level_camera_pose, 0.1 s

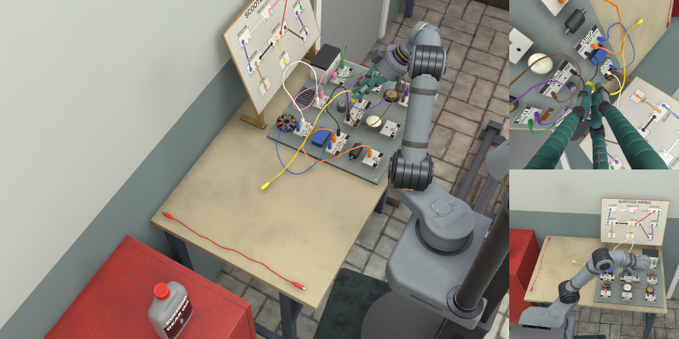R 238 1487 1333, -60 80 1, -42 -31 -86, 9. Base. Camera 1653, -5 82 57, 100 6 0
R560872583440580501458469414009 B500500500

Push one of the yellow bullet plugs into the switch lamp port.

R562883591436577504460472413009
